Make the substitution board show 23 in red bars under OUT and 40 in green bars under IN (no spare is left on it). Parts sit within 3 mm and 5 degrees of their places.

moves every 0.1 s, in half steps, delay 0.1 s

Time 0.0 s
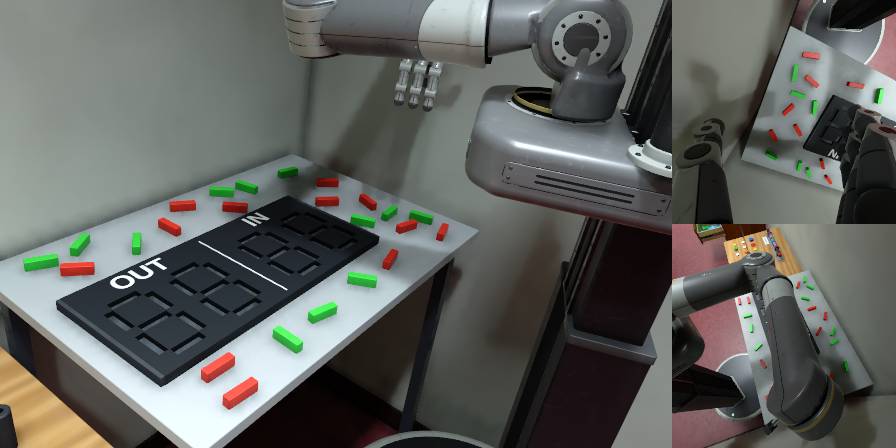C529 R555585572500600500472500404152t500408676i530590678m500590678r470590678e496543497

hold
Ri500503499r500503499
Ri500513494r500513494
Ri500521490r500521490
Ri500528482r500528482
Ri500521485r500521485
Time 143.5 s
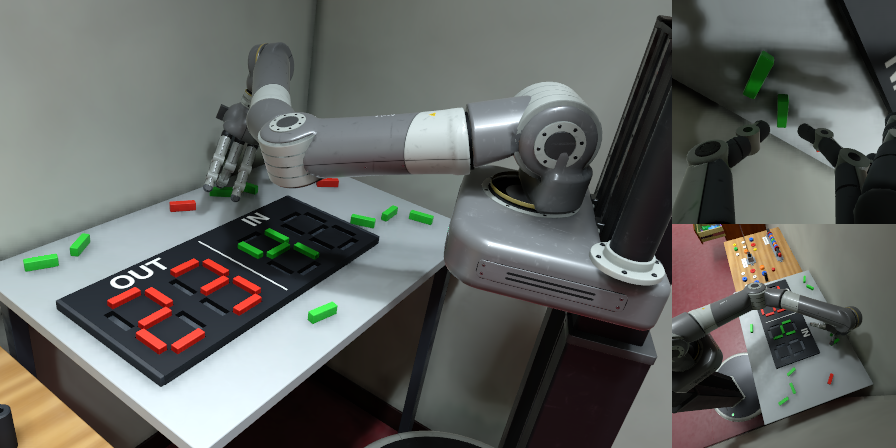C529 R449647566466594491512495401036t500469676i530624657m500529678r470622659e492590476

R502528499e505520497
R502524499t500505500m500495500
R500516500t500505500m500495500
R500508500t500505500m500495500
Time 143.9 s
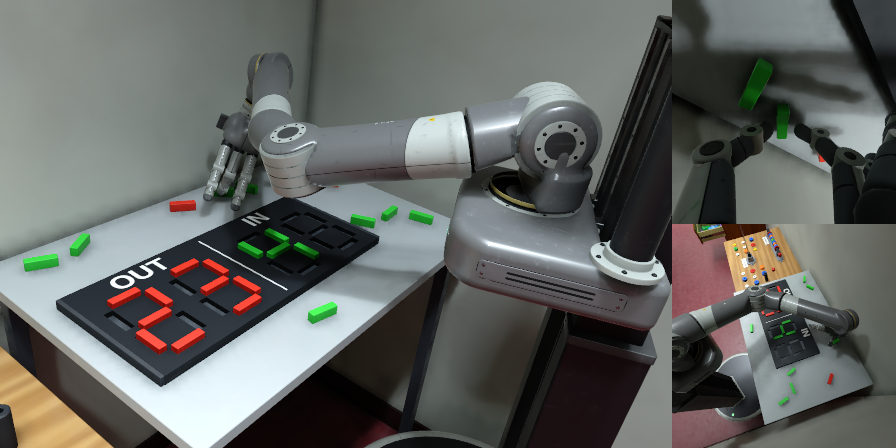C529 R450652566467594492511495401025t500474676i530624657m500523678r470621660e493594475

Rt500505500m500495500
Rt500505500m500495500
R500500500t500505500m500495500
Rt500505500m500495500
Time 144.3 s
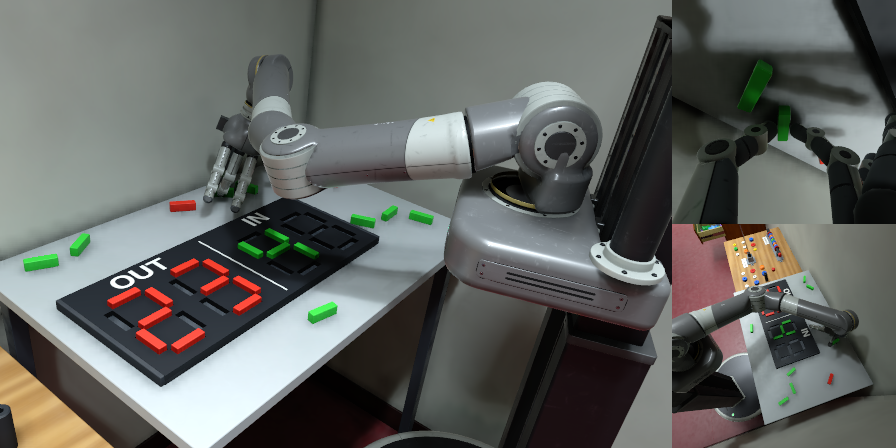C529 R450653566467594492511495401014t500480676i530624657m500517678r470621660e493595475

Rt500501500m500499500
Rt500504498i500498502m500492497r500502498
Rt500508497i500493506m500486494r500498502
R500496500t500511495m500482492r500494505
R500488500i500492506m500484493r500492506
R500474500t500512496i500492506m500483493r500492506
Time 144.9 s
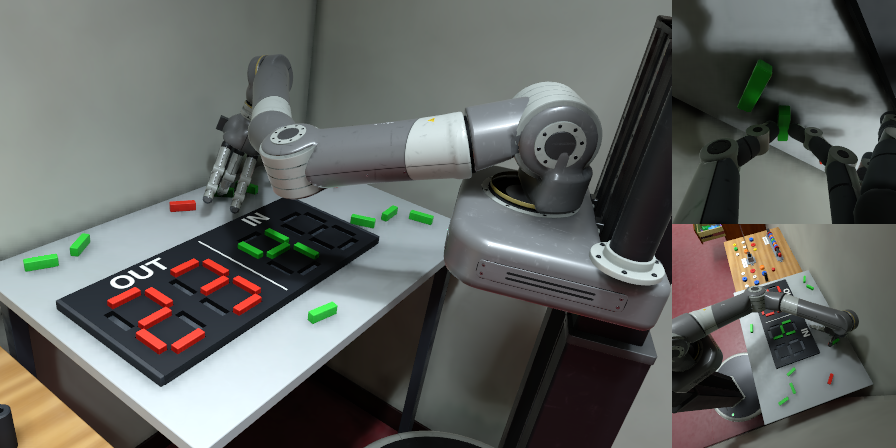C529 R450652566467594492511495401010t500481676i530619661m500515678r470619662e493595475

R502462499500498500500t500511496i500492506r500493505
R512460493500492500500i500492505r500494504e493478497
R527464483500486500500i500492505r500495503e492478491
R543468474500476500500i500492505r500496503e491472485
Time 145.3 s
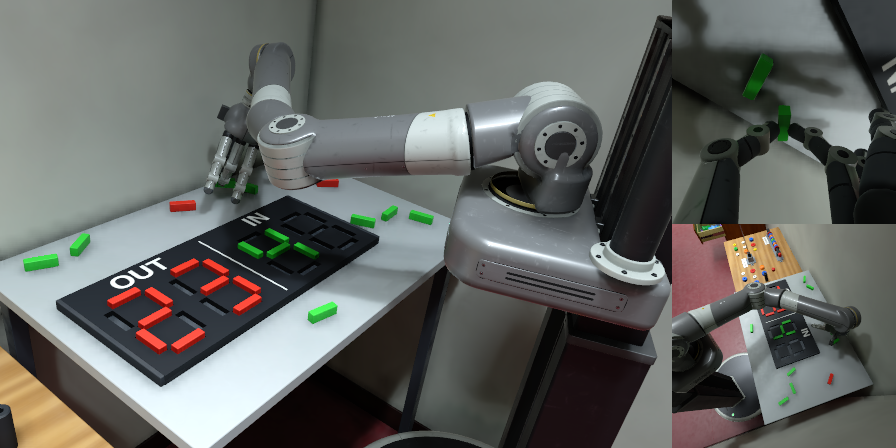C529 R451645565467594491513495401010t500482675i530611668m500515678r470610669e492590474

R553474468500468500500i500492505r500496502e488458484
R562486464502464499500i500492505e487452482
R566496462502462499500i500495503r500499500e489452481
R566500462499462498500i500497501r500497501e491450485
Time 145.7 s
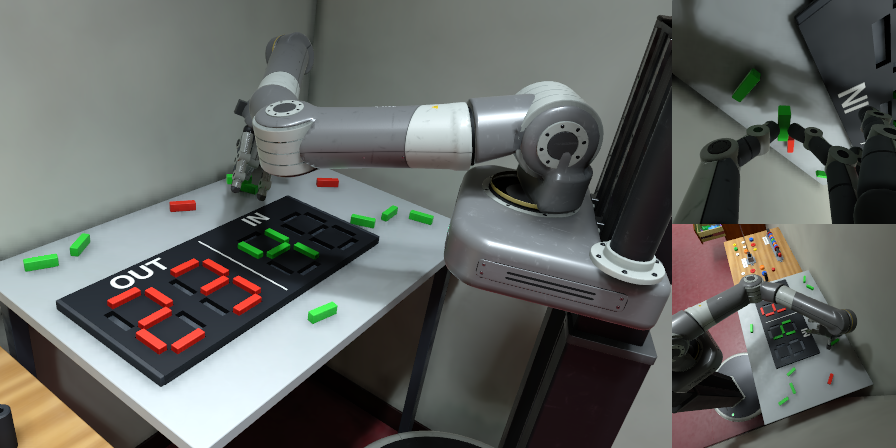C529 R462640558469594486534497406010t500482675i530601674m500515678r470604672e489583470

R568502461499462498500i500499500r500495502e492446486
R567502459499460498500e494446490
R567502459499460498500i500497501r500494503
R562510464499464498500
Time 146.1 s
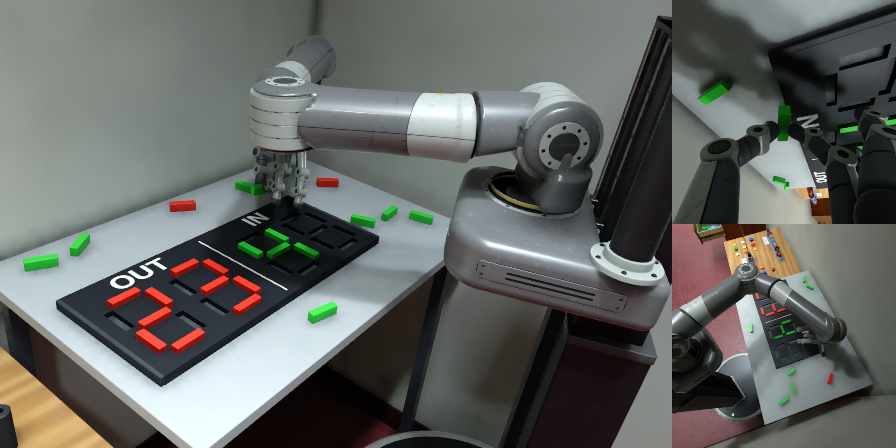C529 R477640549473594478560498420010t500482675i530598675m500515678r470600674e487572466

R557518467499468498500
R544520473501474497500
R531518481502482499500
R519512489499488498500
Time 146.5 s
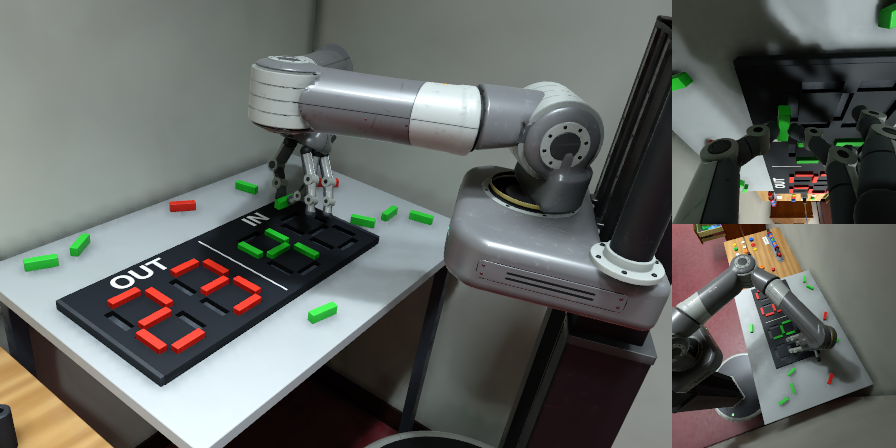C529 R489643542479594473577499436010t500482675i530595676m500515678r470596676e487565464

R509508495499494498500
R504504500
R502502499
hold
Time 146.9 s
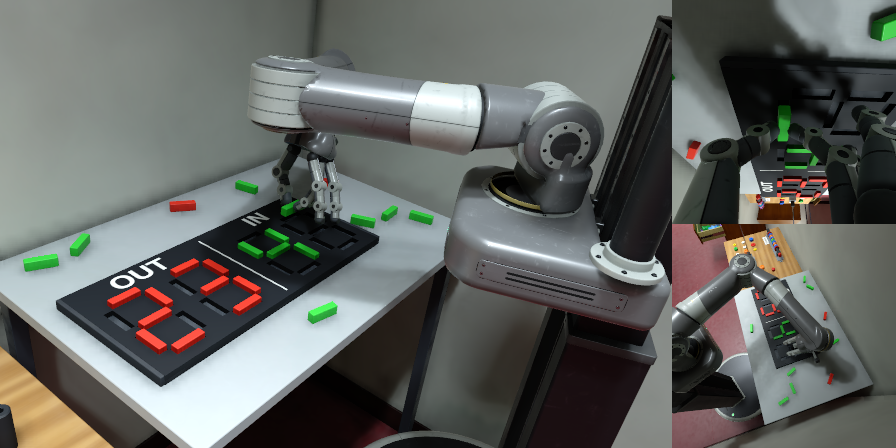C529 R492645541481594472580498441010t500482675i530595676m500515678r470596676e487565464

hold
R498506501497500499500
R496514500496500498500
R496514500498500497500
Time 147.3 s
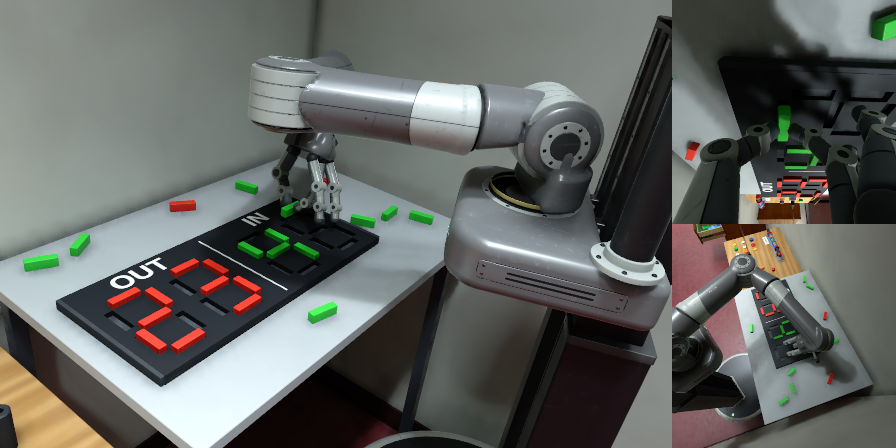C529 R491646541482594471580497441010t500482675i530595676m500515678r470596676e487565465

R497510499
R500508500e501516502
R500508500
R500508500
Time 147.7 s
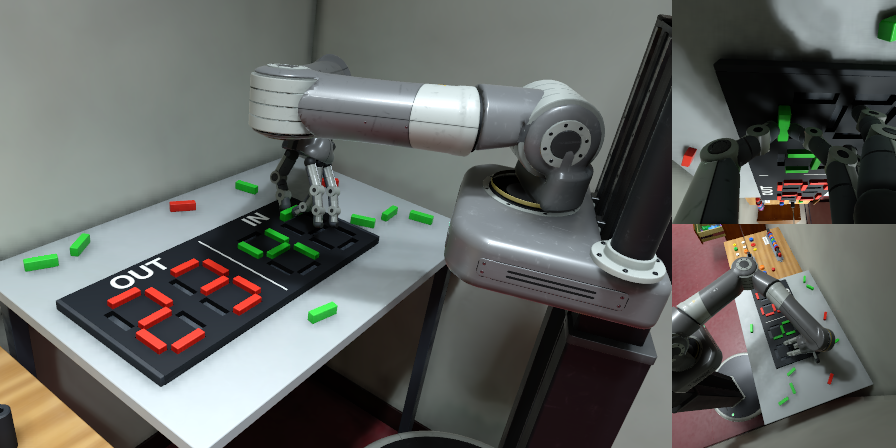C529 R491649541483594470580496441010t500482675i530595676m500515678r470596676e487568465

R502508499
R500506500
hold
hold
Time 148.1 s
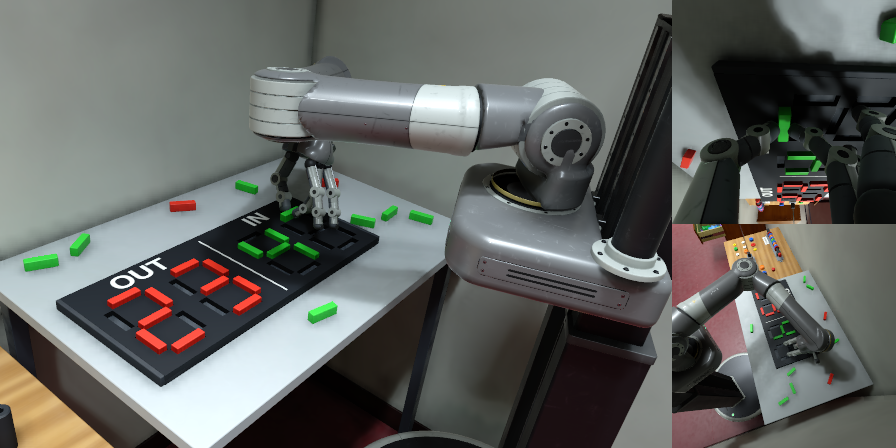C529 R491649541483594470580496441010t500482675i530595676m500515678r470596676e487569465

R500502500t500505498m500491497r500499500
R500500500t500499500m500499500r500499500
R500498500t500498500m500501500r500501500
R499494498502500499500t500497500m500503500r500501500
R504484495512498493500t500497500m500504500
R510476489521498485500t500492500i500508496m500508500r500508496
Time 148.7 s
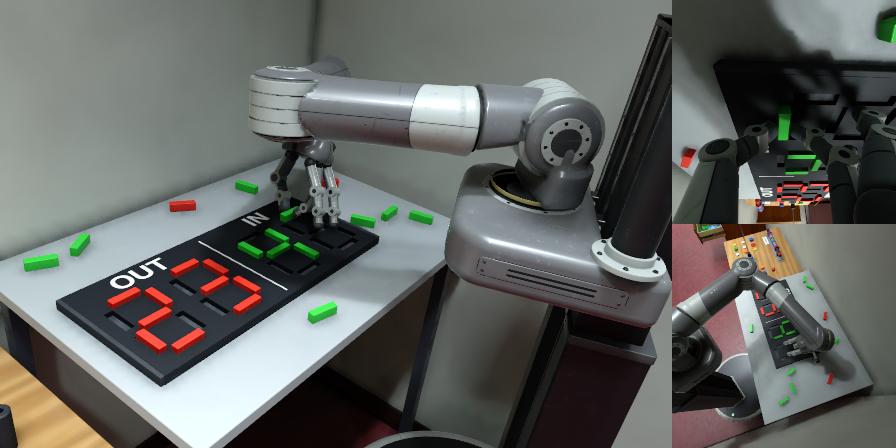C529 R491648541484595472580496441014t500480676i530595676m500517678r470596676e487568465

R516476481524498481500t500490500i500517491m500511500r500516491
R521482478522498479500i500517490r500517490
R522490479522498479500i500516489r500516490
R519500481519498481500t500497500i500514489r500513490
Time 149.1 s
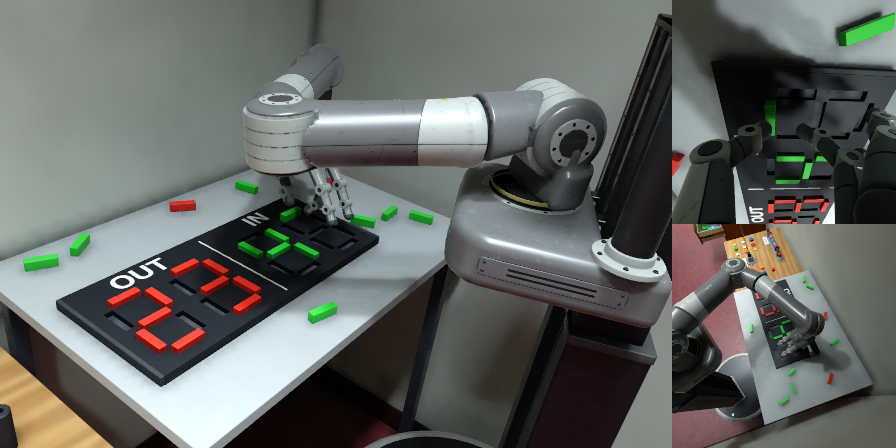C529 R496644537498599489581495441033t500471676i530610668m500528678r470611668e488574448

R508510490512500488500i500512491r500511491
R500518500
R498520504499500498500i500504497
R498518501r500502498e503518505
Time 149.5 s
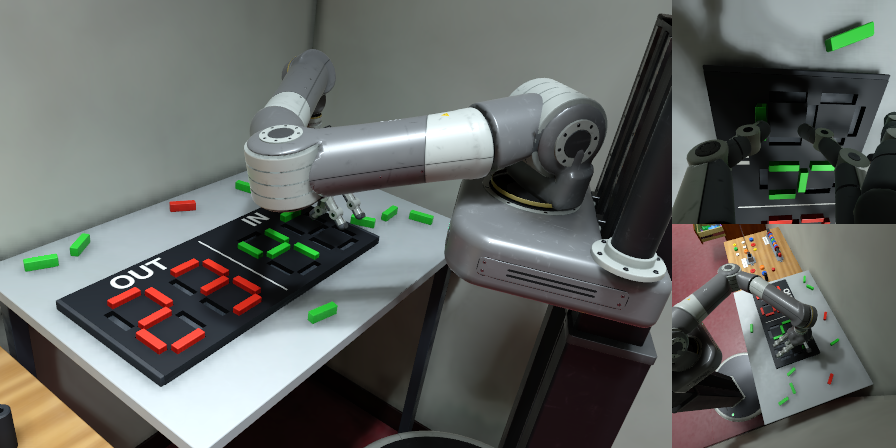C529 R497646536505600496580494441036t500470675i530624658m500529678r470623658e490583439

R498516501
Rt500498501r500501499
hold
Rt500496502
R502506499t500495502
R502494499
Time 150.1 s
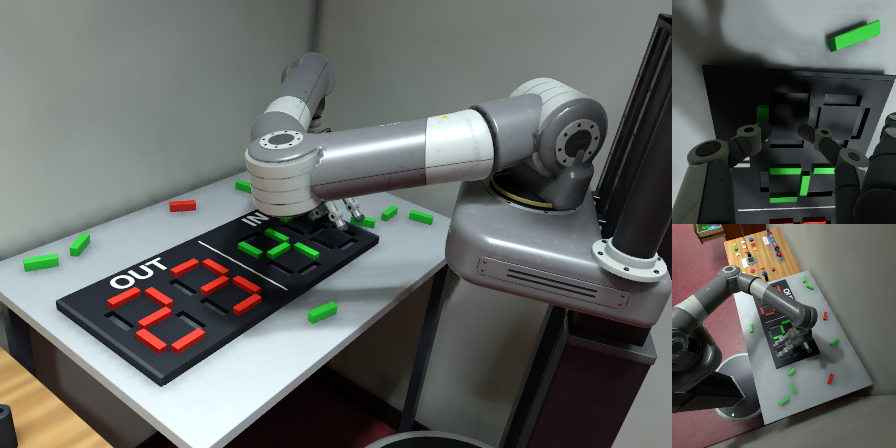C529 R497647536505600497581494441034t500472675i530625657m500529678r470624657e491585440

R502482499t500495502
R512474504499506498500t500498501
R527474509500514500500t500501500
R540482515500524500500
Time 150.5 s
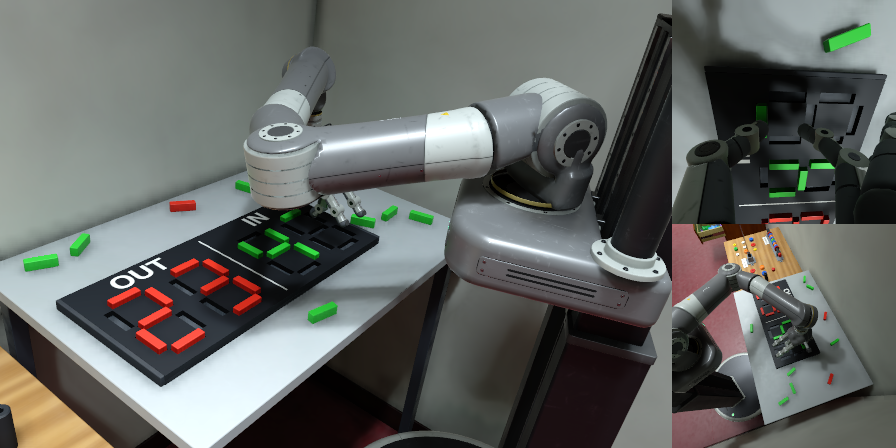C529 R498644536506600496579493440039t500467677i530625657m500529678r470624657e490582440

R554490519500530500500
R560496522500532500500
R565500521500536500500e497510542
R566502523500536500500e498514543
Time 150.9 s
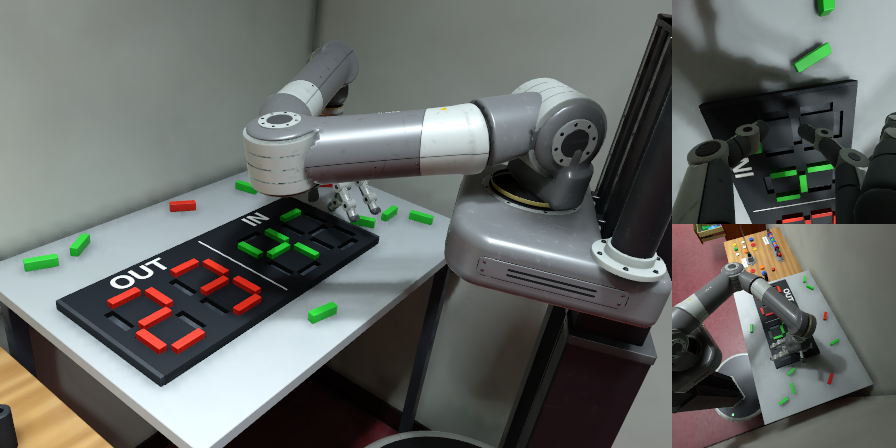C529 R509641540504600495565494424037t500468676i530625657m500529678r470624657e489580446

R564500524500534500500e498510543
R565500521500536500500e499506545
R565500521500536500500e501510548
R566500523500536500500
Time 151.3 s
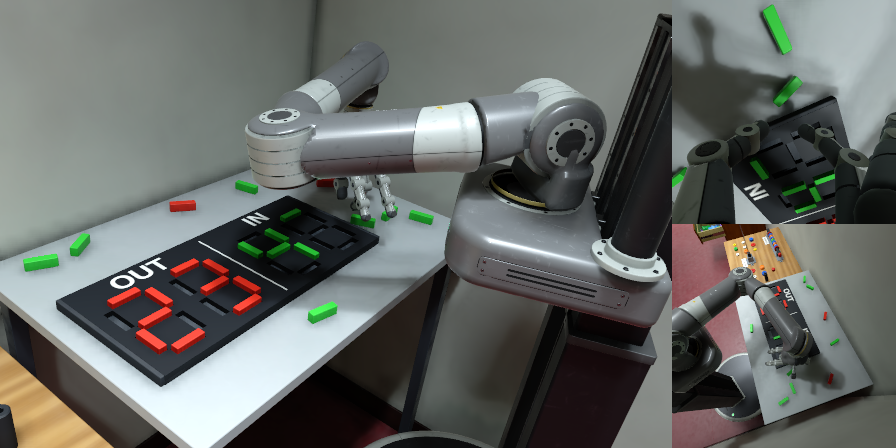C529 R523641545502600494542494409037t500468676i530625657m500529678r470624657e488582456

R566500523500534500500
R565500521500534500500
R565500521501536497500
R566500523501536497500
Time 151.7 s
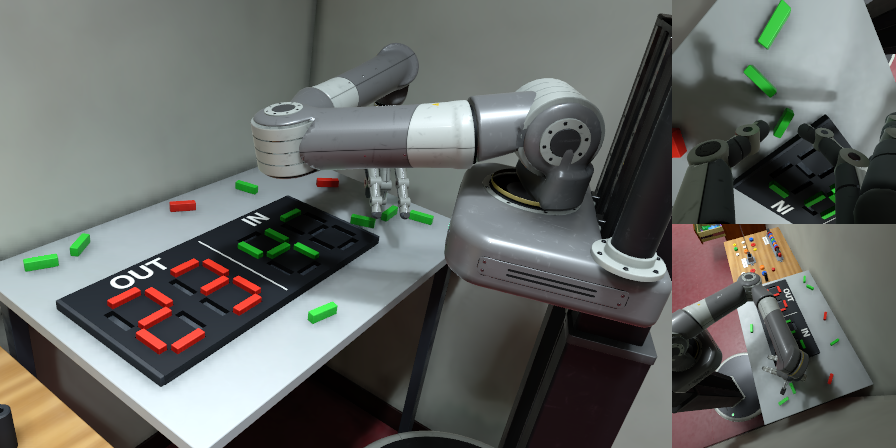C529 R538641550500600494516494401037t500468676i530625657m500529678r470624657e489583469

R565500521500534500500
R565502521500534500500
R563504522502536499500
R560512522502534499500
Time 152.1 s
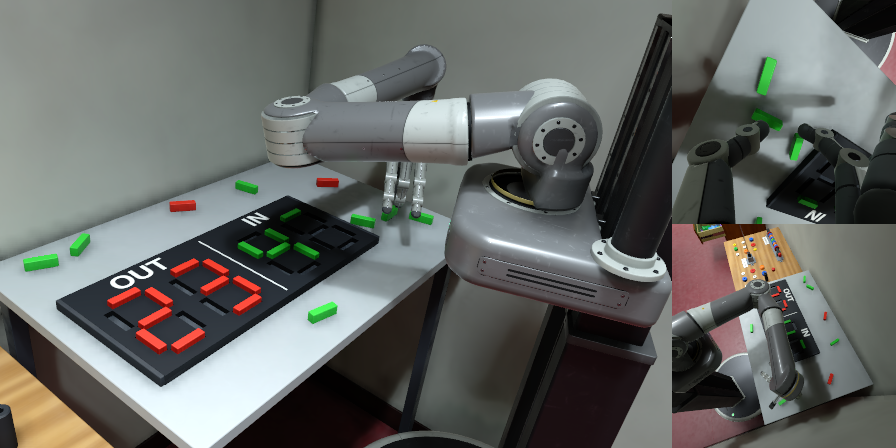C529 R552641555499600494488494401037t500468676i530625657m500529678r470624657e492585482

R555518518502530499500e525534545
R542520514502522499500
R528518511500516500500
R518512506500510500500
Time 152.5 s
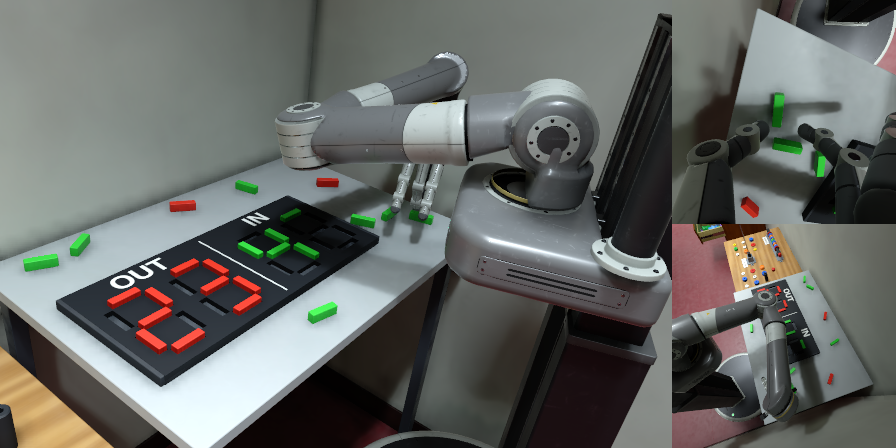C529 R564645559498600495466495406037t500468676i530625657m500529678r470624657e497591492

R511506503
hold
hold
hold
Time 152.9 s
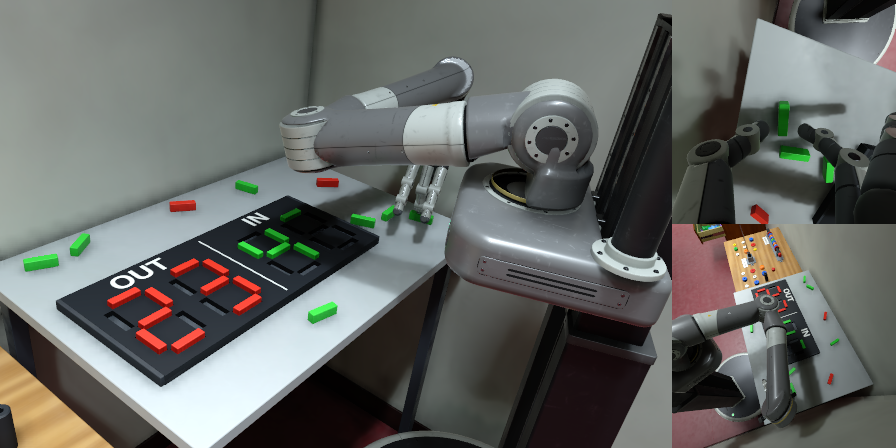C529 R567647560498600495462494408037t500468676i530625657m500529678r470624657e499592495

R501512497t500506499m500495500
R500524496
R500526496t500506500m500495500
R499522498t500505500m500495500
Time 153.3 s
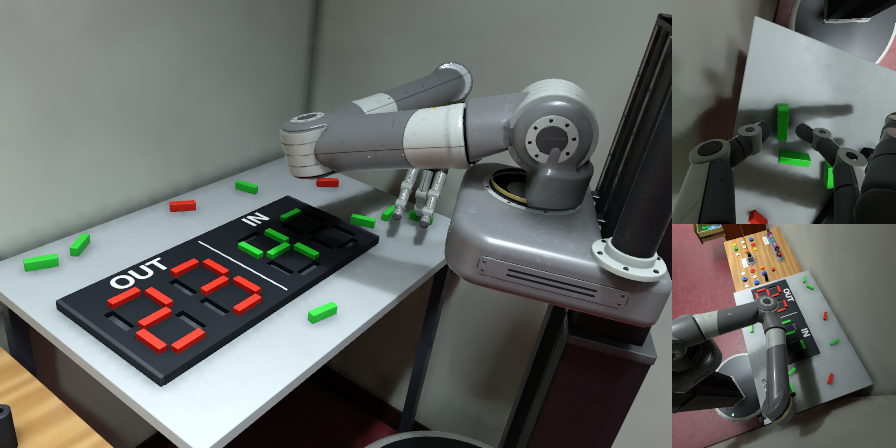C529 R567650559498600495462495408030t500472676i530625657m500525678r470624657e499595493

R500516500t500505500m500495500
R500508500t500505500m500495500
Rt500505500m500495500
Rt500505500m500495500
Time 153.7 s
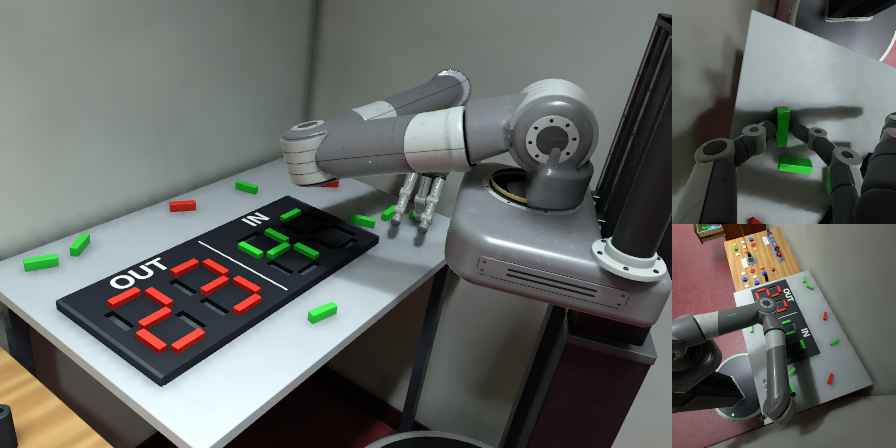C529 R566653559498600495462495408019t500478676i530625657m500520678r470624657e500598492

R500500500t500505500m500495500
Rt500505500m500495500
Rt500502499m500496498
Rt500506497i500497503m500489495r500495505
Rt500510495i500493506m500483492r500493506
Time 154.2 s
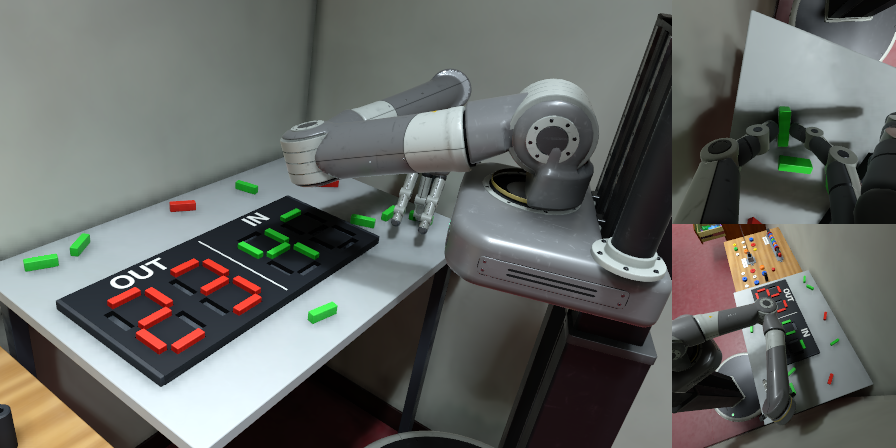C529 R566653559498600495462495408012t500481676i530625657m500517679r470624657e500598492

R500496500t500511495i500492507m500483493r500493506
R500488500i500492506r500491507
R500474500t500511496i500492506r500493505
R499464498i500492506m500483493r500495503
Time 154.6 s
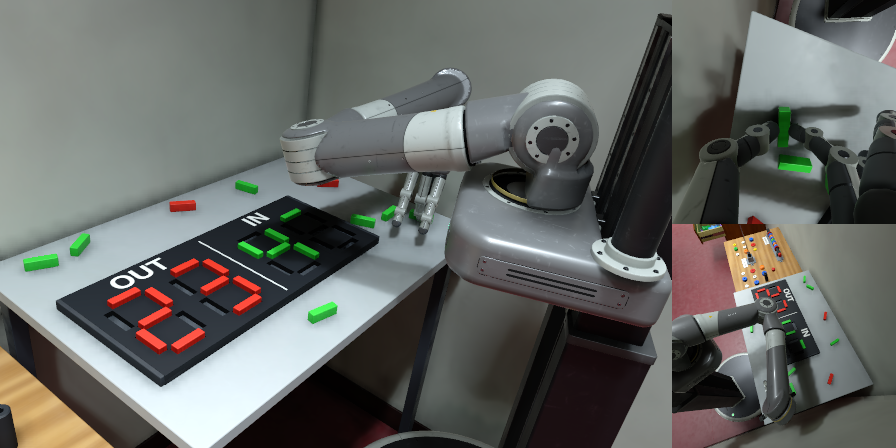C529 R566652559498600495462495408010t500482675i530617663m500516677r470614666e500597493

R493464493500494500500i500492505r500498501
R483468484500484500500i500492505
R473470474502476499500
R464472468502472499500i500494503e477478451
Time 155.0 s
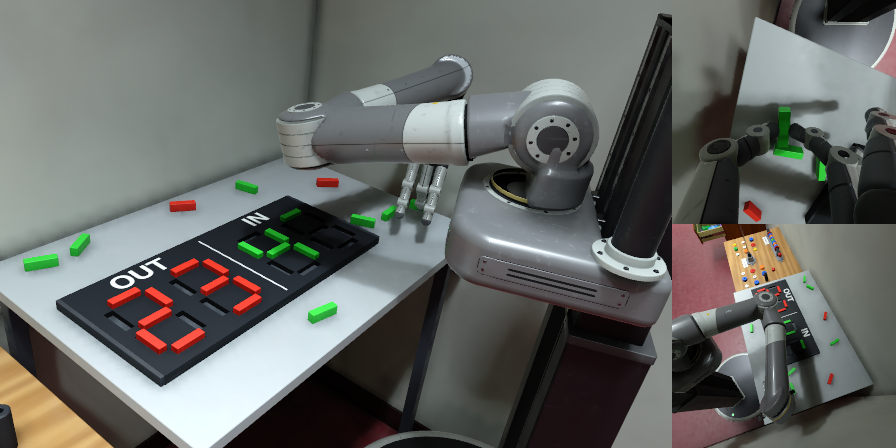C529 R565644557498600495467495406010t500482675i530607670m500516677r470603673e497589492

R461482463499468498500i500494503r500505497
R460494461499466498500
R460500461500464500500i500494503
R457500461500464500500
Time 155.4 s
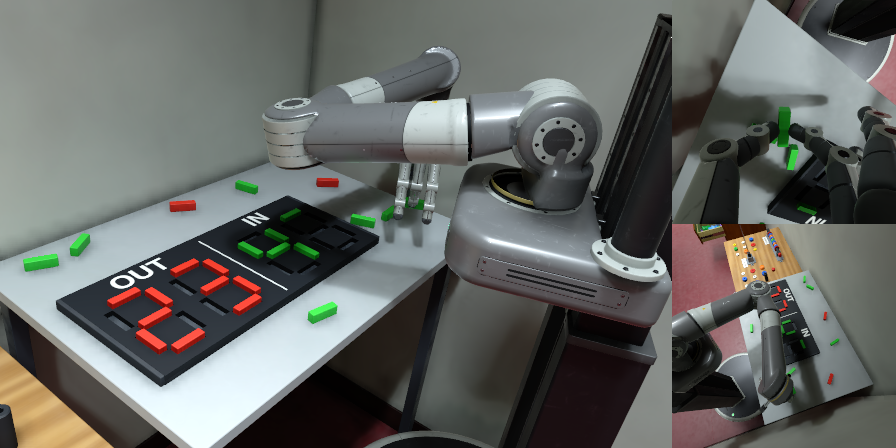C529 R557640549500600496491496401010t500482675i530601674m500516677r470605672e492585479

R458500462500466500500
R458500462500466500500i500497501
R460500461498464501500
R459500460498464501500
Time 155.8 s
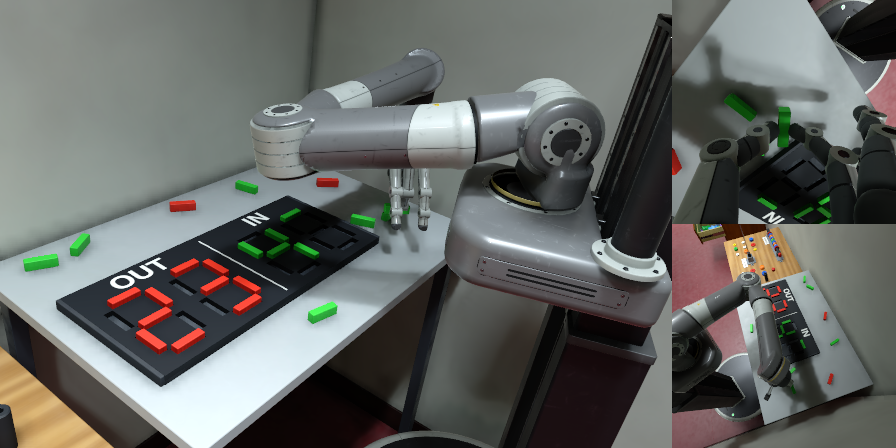C529 R547640541501600497518497402010t500482675i530596676m500516677r470608670e489583464

R460500461500466500500
R460500461501466502500
R458500462499466503500e504498434
R458500462498466501500e507496435
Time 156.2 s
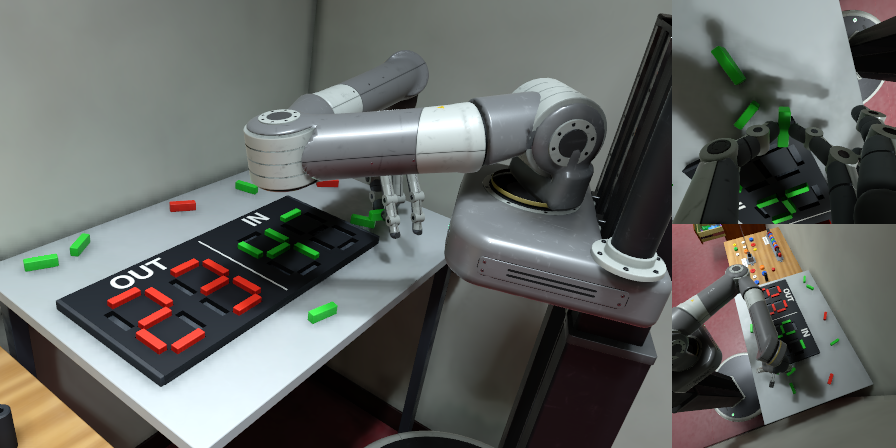C529 R538640532502600498544497410010t500482675i530595676m500516677r470608670e489580448

R460502461500464500500
R460504461500466500500
R461512463500468500500
R466518467499470503500
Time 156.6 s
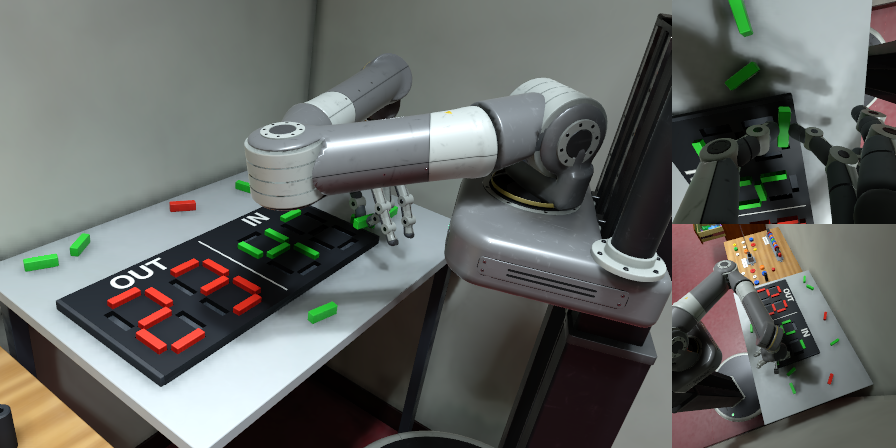C529 R529641523502600498566497425010t500482675i530595676m500516677r470608670e491580433

R474518473499476503500
R482514483500484500500
R489510490500492500500
R492506495500496500500
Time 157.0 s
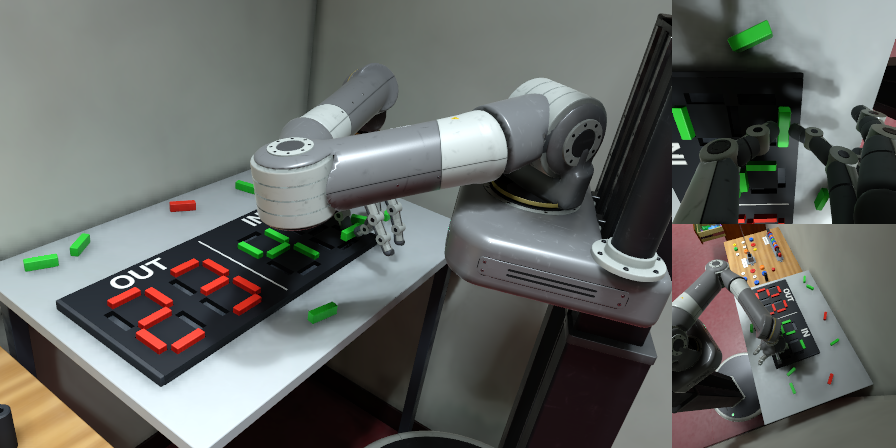C529 R523645517502600499579498439010t500482675i530595676m500516677r470608670e494581424

hold
R500502500
hold
hold
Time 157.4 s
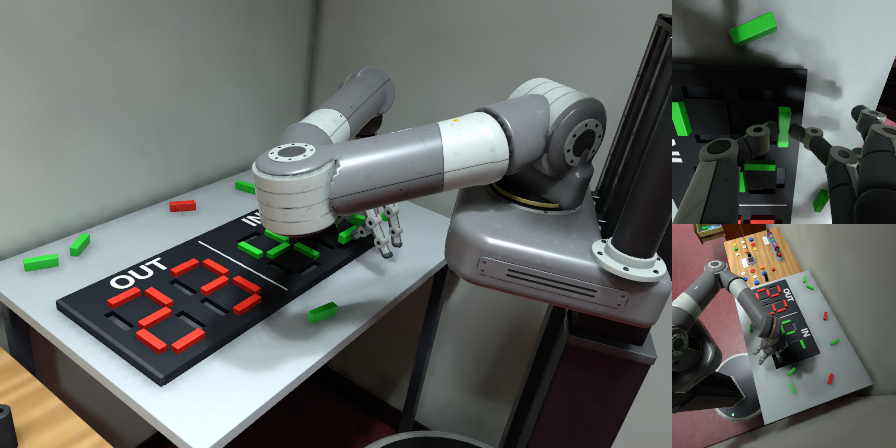C529 R522646517502600499580498440010t500482675i530595676m500516677r470608670e495582422

hold
R498506501499498498500
R499512503496498498500
R499512503
R500508500
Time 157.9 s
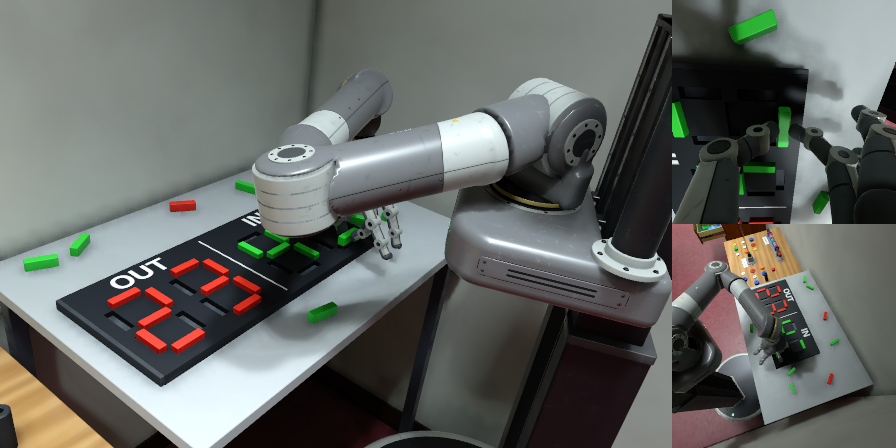C529 R522647517503600498581496441010t500482675i530595676m500516677r470608670e495583423

R502508499
R500508500
R500506500
R500506500
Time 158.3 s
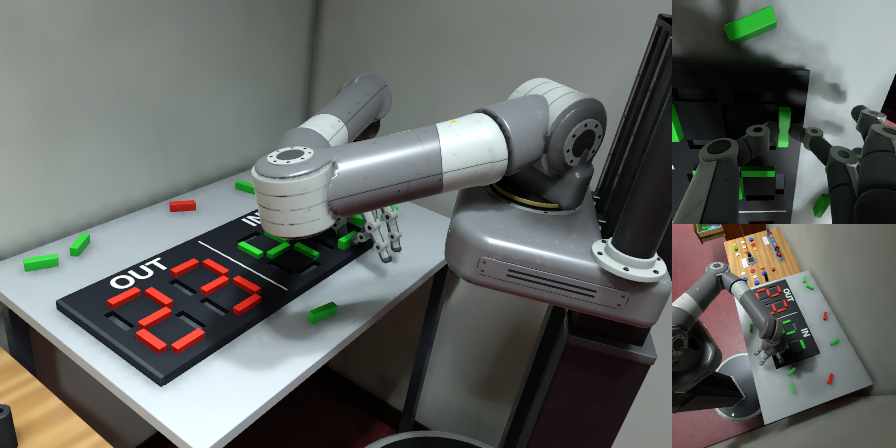C529 R522649517503600497581496441010t500482675i530595676m500516677r470608670e495584424

hold
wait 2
R500500500t500505498m500491497
R500498500t500501500m500499500
R500496500t500498500m500501500
